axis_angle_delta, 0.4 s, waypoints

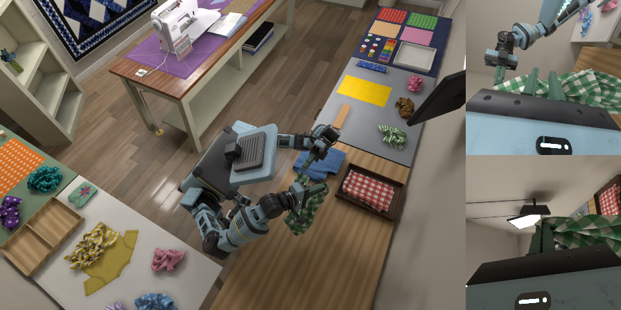R 576 -86 677, 63 77 -10, 8 -20 -98, 2. L 480 51 560, -20 -97 -13, -1 13 -99, 22. Base. Camera 568 -606 1576, -33 46 -82, 87 49 -8

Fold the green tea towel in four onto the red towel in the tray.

right position: -0.4 0.2 1.6; rotation: 0.58 0.63 -0.51 5.8; gripper: 0.1
left position: 0.0 0.0 0.0; gripper: 4.1
